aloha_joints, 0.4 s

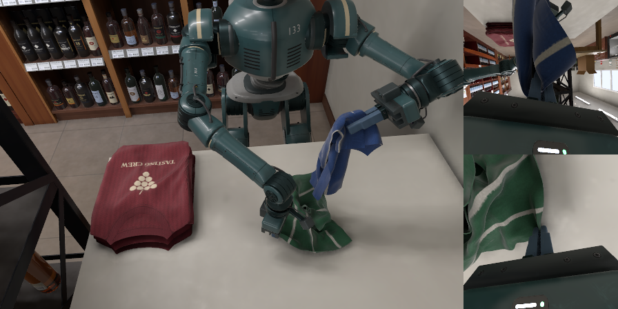R joints 84 5 -103 52 -86 76 -14, 570 -37 813, -1 0 -100, 88 -48 0, 3. L joints 69 45 -39 93 -65 74 125, 512 128 1147, 16 -89 -42, 96 3 29, 3. Torso joints 354. Base. Camera 1060 -131 1678, -68 -2 -73, 4 100 -6
[1.207, 0.792, -0.673, 1.620, -1.129, 1.288, 2.184, 0.03, 1.471, 0.084, -1.801, 0.903, -1.500, 1.329, -0.253, 0.03, 0.354, 0.000, 0.000, 0.000]

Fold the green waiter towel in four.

[1.207, 0.800, -0.666, 1.613, -1.120, 1.298, 2.174, 0.00, 1.523, 0.127, -1.785, 0.971, -1.488, 1.363, -0.225, 0.00, 0.354, 0.000, 0.000, 0.000]
